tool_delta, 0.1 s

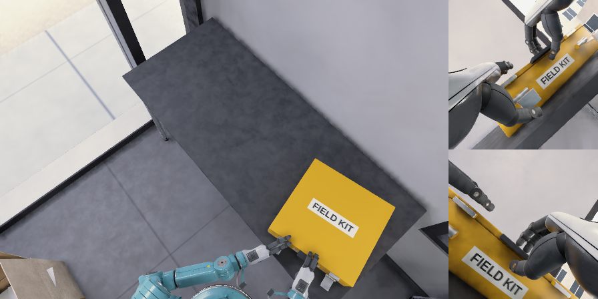R 267 1249 70, 43 60 67, 32 -80 51, 26, tips 15 28 124, 24 70 125, 4 69 124. L 146 1307 116, 68 66 32, -60 75 -28, 96, tips 26 -28 124, 27 -142 99, 4 -151 104. Base. Camera 1339, -4 92 39, 100 4 0

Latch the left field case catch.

R500500500500500500497t500500500i496499500m499496502 L500496504t500501500i500500500m500500501 B500500500
